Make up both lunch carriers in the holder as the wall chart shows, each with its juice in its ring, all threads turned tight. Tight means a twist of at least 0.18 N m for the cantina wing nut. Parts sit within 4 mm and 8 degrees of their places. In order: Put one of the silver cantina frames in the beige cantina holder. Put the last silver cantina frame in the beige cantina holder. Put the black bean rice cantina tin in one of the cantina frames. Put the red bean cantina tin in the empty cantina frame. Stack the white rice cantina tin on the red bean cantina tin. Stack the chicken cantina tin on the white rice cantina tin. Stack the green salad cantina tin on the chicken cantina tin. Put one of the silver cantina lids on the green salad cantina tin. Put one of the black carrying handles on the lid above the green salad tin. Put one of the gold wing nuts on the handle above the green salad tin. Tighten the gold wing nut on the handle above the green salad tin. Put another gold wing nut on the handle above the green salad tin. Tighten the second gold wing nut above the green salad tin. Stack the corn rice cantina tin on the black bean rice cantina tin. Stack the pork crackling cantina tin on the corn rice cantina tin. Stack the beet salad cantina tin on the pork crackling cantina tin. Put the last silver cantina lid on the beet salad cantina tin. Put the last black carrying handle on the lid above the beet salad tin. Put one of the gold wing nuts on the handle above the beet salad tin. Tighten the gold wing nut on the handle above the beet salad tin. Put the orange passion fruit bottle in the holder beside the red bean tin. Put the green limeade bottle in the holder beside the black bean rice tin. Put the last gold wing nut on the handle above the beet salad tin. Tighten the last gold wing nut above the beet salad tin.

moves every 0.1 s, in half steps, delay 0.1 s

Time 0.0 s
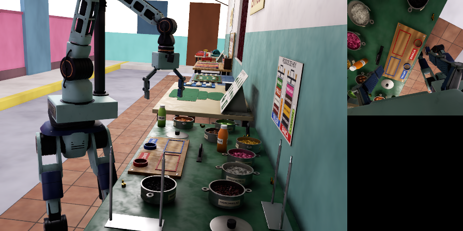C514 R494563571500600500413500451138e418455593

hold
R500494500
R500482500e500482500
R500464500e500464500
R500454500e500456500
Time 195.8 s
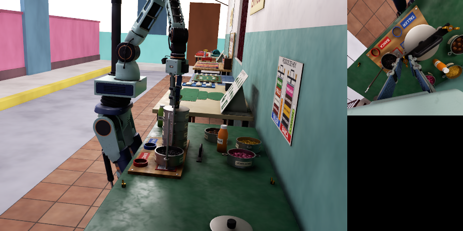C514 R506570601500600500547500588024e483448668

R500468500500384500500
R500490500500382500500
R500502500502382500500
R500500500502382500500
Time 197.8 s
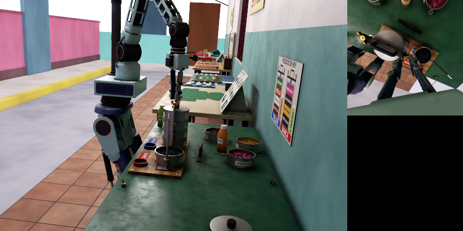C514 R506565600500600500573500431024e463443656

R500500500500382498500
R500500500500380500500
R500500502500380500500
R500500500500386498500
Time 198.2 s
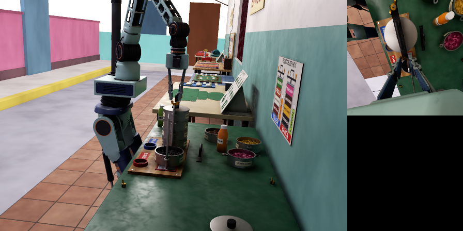C514 R506565600500600500599500514024e460443654

R500500500500418498500e481502483
R500502500500450500500e466504469
R500502500500466500500e452508458
R500500500502470499500e445514454
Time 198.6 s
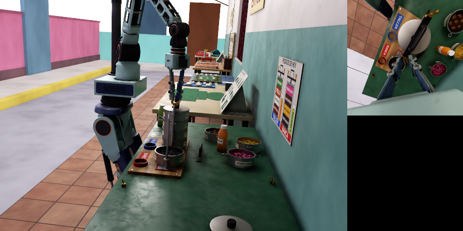C514 R506566600500600500577501564024e453444648

R501498502502468499500e444518452
R502498500500468500500e444522450
R502500500500468500500e445526448
R502514500500478498500e457530449
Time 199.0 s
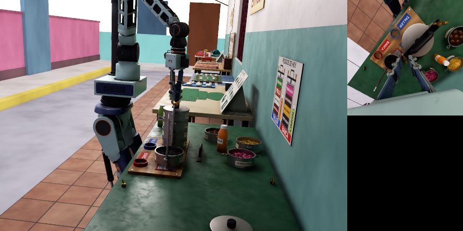C514 R505565601499600500559500581024e442449637

R502532500500490498500e474530453
R502532500e489522469
R502514500500502500476e499508487
R500502502500536500500
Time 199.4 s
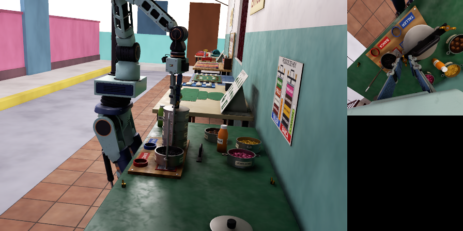C514 R506571600500600500553500585024e438453630

R500500500500584500500
R500500500500612502500
R501500502500620502500
R501500502500620500500
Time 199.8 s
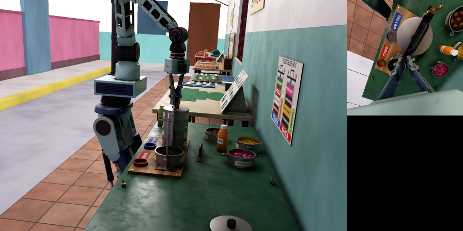C514 R505571600500600500597500526013e445449636

R500500502500618500500
R501500502500618502500
R501500502501620502500e523494518
R501500502501620502500
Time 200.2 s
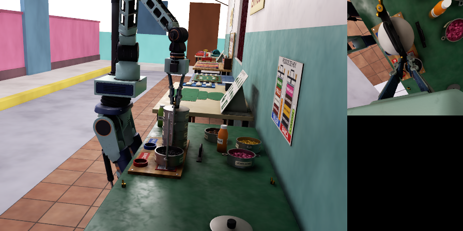C514 R505571600500600500580500441013e450447642

R500500502501618502500
R500500500500618502500
R502500500500618502500
R502500500501618502500
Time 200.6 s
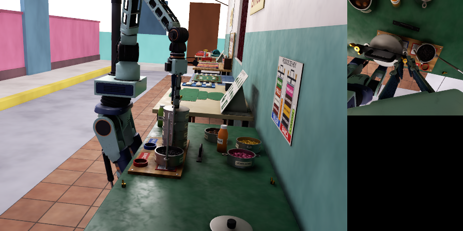C514 R505571600500600500515500401013e455445646

R500500500501618502500
R500500500500618502500e512498511
R500500500500618502500
R500500500500620500500
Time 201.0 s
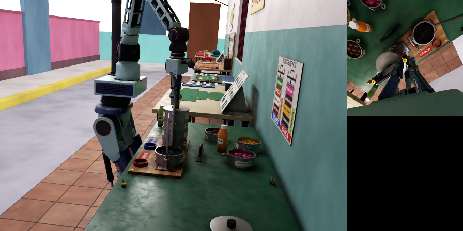C514 R506571600500600500432500427013e459445649

R500500500500618502500
R500500500500620502500
R500500500500618502500
R500500500500620502500
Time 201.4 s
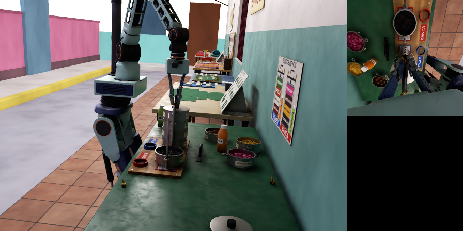C514 R506571601500600500400500508013e462445652

R500500500500618502500e512498509
R500500500500618502500
R500500500500618502500
R500500500500618502500
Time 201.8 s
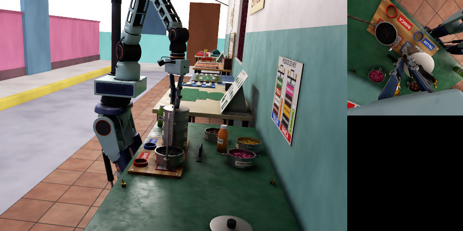C514 R506571601500600500444500583013e465445654

R498500500500618502500
R498500500500618502500
R498500500500616502500e513502507
R500500500500582502500
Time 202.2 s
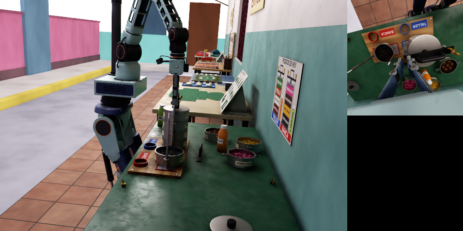C514 R506571601501600500529500596013e469445657

R500500500500536502500
hold
hold
R498500500500500500511
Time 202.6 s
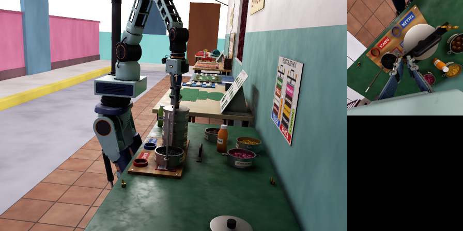C514 R506571601500600500553500585013e469445657

hold
hold
hold
R502498500500498502500
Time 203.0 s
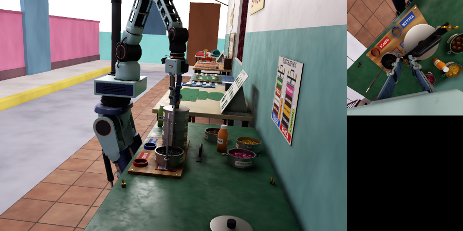C514 R506571600500600500554500584024e469445657

R500486500500464500500
R500468500502416500500
R500470500500388500500
R502486500500382498500
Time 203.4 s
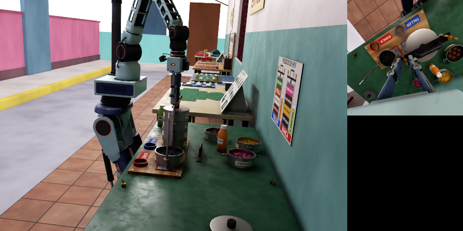C514 R506566600500600500504500600024e466443658

R500498500502382499500
R499500498500382500500
R500500500500382500500
R501500502500380500500
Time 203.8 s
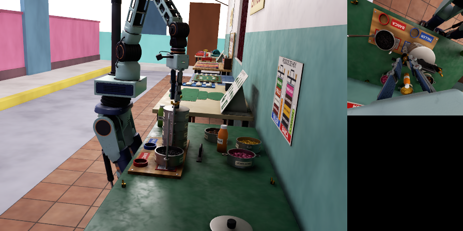C514 R506565600500600500432500574024e463443656

R500500500500382498500e483500486
R500500500502382499500
R498500500500382500500
R500502500500380500500
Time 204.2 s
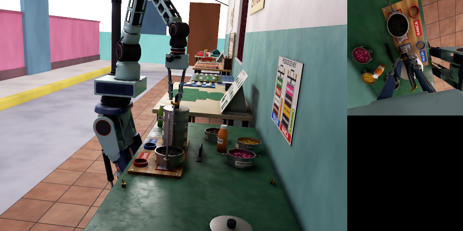C514 R506565600500600500400500493024e460443654

R500500500500382498500
R500500498500382498500
R500500500500382500500
R502500500500382500500
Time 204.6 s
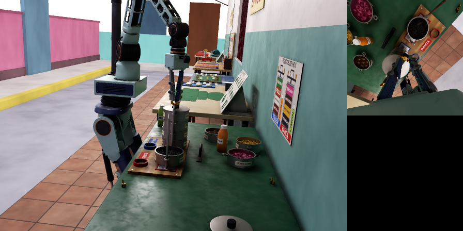C514 R506566600500600500444500417024e458443652

R500500500500382500500e483504486
R500500500500382500500
R500500500500380498500
R500500500500380498500
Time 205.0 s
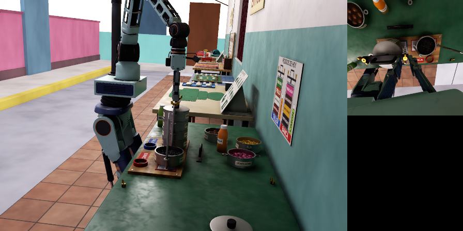C514 R506565600500600500529500404024e454444649

R498500500500382500500
R500500502500382500500
R502500500500382498500
R500500500500382498500e476508478
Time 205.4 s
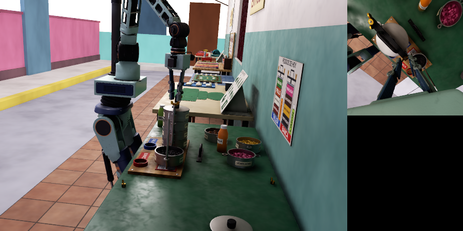C514 R506566601500600500593500463024e451445646

R500500500500380500500
R500500500500382500500
R500500500500382498500
R500502500500384498500e449524453
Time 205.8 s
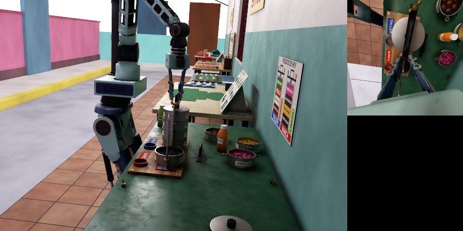C514 R506566601499600500587500549024e446447641

R500514500500416498500e445536436
R499532498500466498500e466536445
R502532500e487524466
R501514502500502500476e497510487
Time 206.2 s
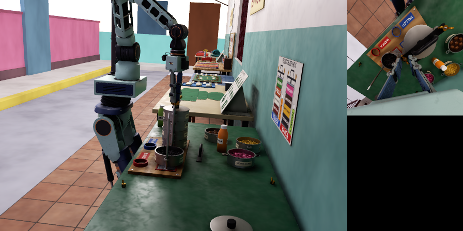C514 R505570600500600501553500585024e438454630

R500500500500536500500
R498500500500584502500
R501500502500612502500
R501500502500620502500
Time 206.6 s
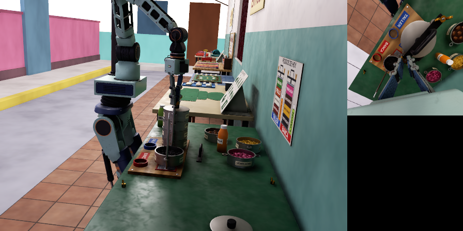C514 R505571600500600500582500557014e442451634

R500500502500620500500
R501500502500620500500
R501500502500620502500
R501500502501618502500e523492518
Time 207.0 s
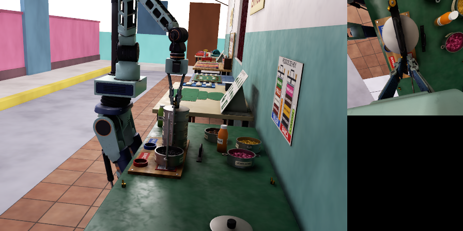C514 R505571600500600500596500471013e449447641

R500500502501618502500
R500500500501620502500
R502500500500620502500
R502500500500618502500
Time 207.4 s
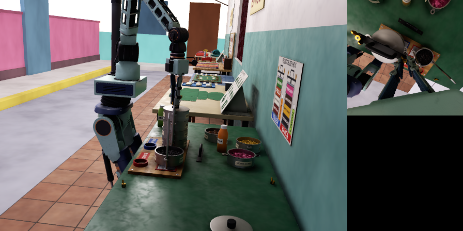C514 R506571600500600500537500407013e454446645

R500500500500618502500
R500500500500618502500e514498511
R500500500500618502500
R500500500500620500500
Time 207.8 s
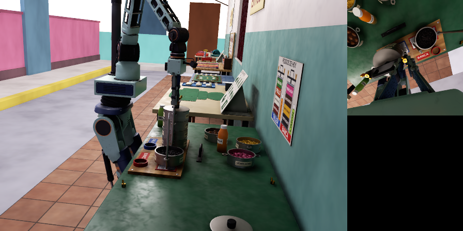C514 R506571600500600500450500413013e457445648

R500500500500618502500
R500500500500618502500
R500500500500618500500
R500500500500620500500
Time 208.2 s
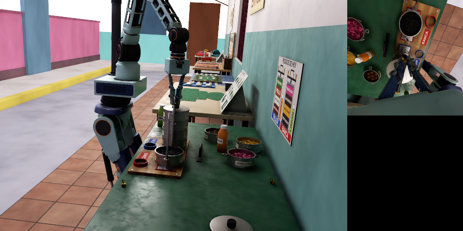C514 R506571601500600500401500485013e461445651

R500500500500618502500
R500500500500618502500e511500507
R500500500500618502500
R498500500500620502500
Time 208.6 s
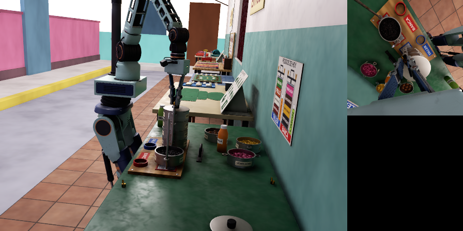C514 R506571601500600500427500568013e464445653

R498500500500618502500
R498500500500618502500
R498500500500620502500
R498500500500618502500
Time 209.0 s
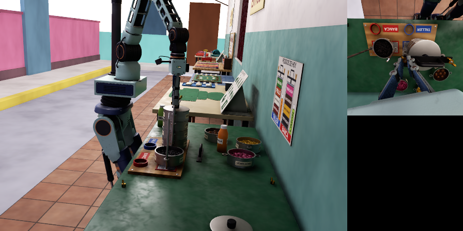C514 R506571601500600500507500600013e468445656

R498500500500584502500
R500500500500536502500
hold
hold
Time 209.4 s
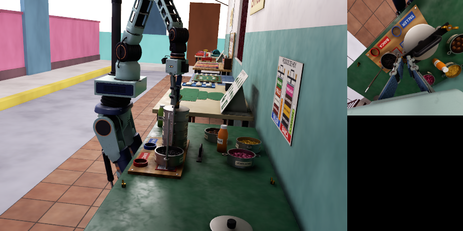C514 R506571601500600500553500584013e470445657

R498500500500500500511
hold
hold
hold
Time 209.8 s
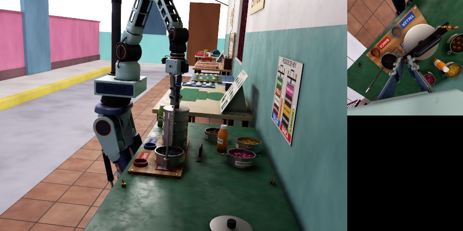C514 R505571600500600500554500584024e470445657

R502494500500484500500
R502476500500440500500
R500466500500400500500e469490501
R500478500500384500500
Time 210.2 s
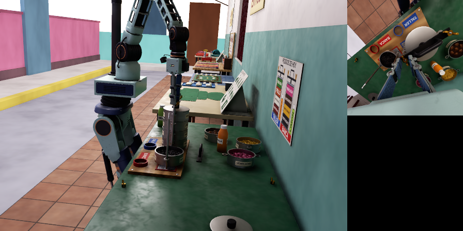C514 R506567601500600500526500597024e466443658

R500494498502382500500
R502500500502382500500
R500500500500382498500
R498500501500382498500
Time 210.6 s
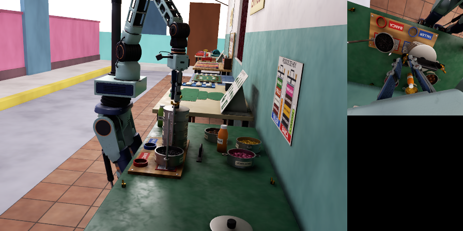C514 R506566600500600500441500581024e463443656

R500500500500380500500
R502500500500380500500
R500500500502382499500
R500500500502382499500e483502484
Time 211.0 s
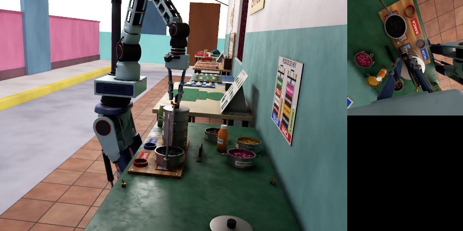C514 R506566601500600500400500504024e461443654

R500500498500380500500
R500500500500382500500
R500500502500380498500
R500500500500382498500
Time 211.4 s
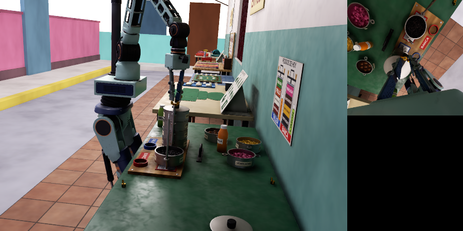C514 R506566601500600500435500424024e458444652

R500500500500382500500
R500500500500382500500
R500500500500382498500e481504483
R500500500500380498500
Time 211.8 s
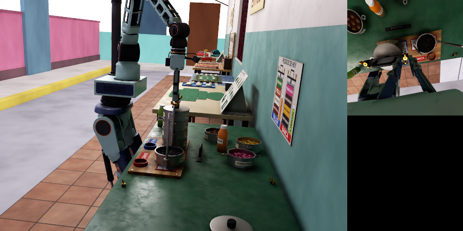C514 R506566601500600500529500404024e455444649

R500500500500380498500
R500500500500382500500
R500500500500382500500
R500500500500382498500
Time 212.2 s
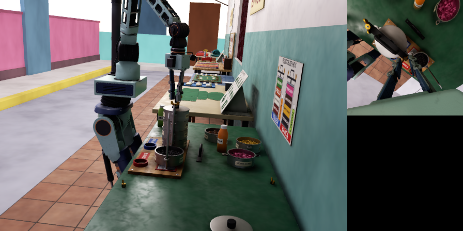C514 R506566601500600500593500463024e451445646

R500500500500380498500e474508479
R500500500500382498500
R500500500500382498500
R500502502500382498500e463516465
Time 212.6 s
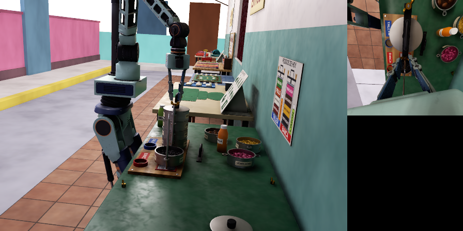C514 R506566600500600501592500539024e446447641

R500506500500396500500e446532442
R500524498500440500500e455538440
R502534499e478532456
R501522502e493516478
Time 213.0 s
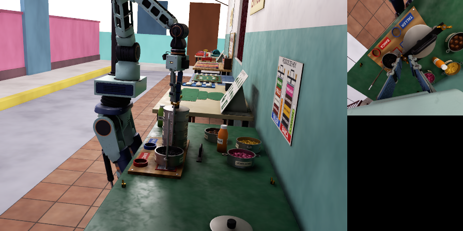C514 R505569600500600501553500585024e438454630

R500506500500516500476
R500500500500560500500
R500500500500600500500
R501500502500618500500
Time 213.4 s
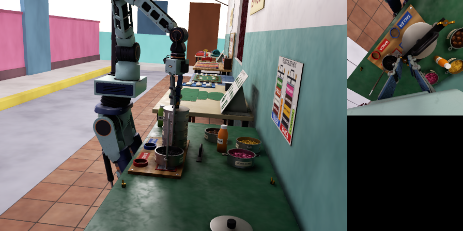C514 R505571600500600501576500565014e441452633

R502500500500618502500
R502500500500618502500
R500500500500620502500
R500500500500620502500e525490523
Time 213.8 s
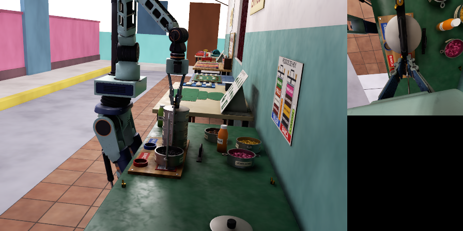C514 R505571600500600501598500482013e448448639

R500500500500618502500
R500500500500618502500
R500500500501618502500
R500500500501620502500
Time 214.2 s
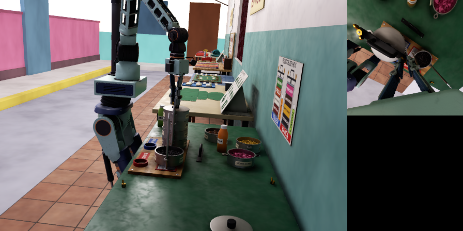C514 R506571600501600500547500412013e453446644

R500500500501620502500
R500500500500618502500e516498510
R500500500501618502500
R500500500501618502500
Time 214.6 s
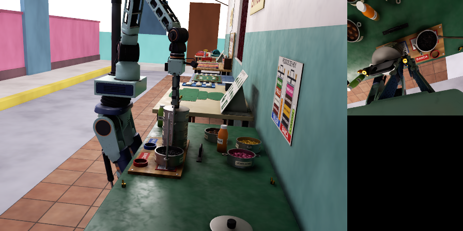C514 R506571600501600500460500408013e457445647

R500500500500620502500
R500500500500620502500
R500500500500618502500
R500500500500618502500
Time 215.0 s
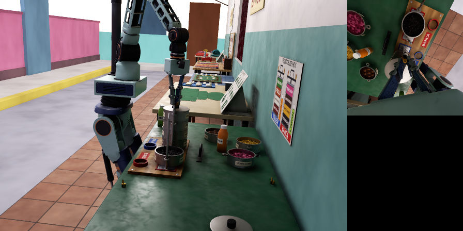C514 R506571600500600500403500474013e461445650

R500500500500620502500
R500500500500618502500e511500507
R500500500500618502500
R500500500500618500500
